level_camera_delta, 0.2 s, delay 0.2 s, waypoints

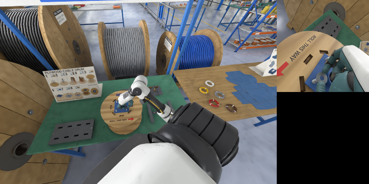R -85 559 312, 0 100 -1, -96 -1 -29, 9, tips 18 30 106, 18 63 109, 6 44 68, -10 41 60, -22 40 54. Base. Head -41 51. Camera 1546, 0 78 63, 100 0 0

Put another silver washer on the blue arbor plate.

R501503501500500500497t500501499i501497498m500500499r500500500l500500500 B500500499 E502500
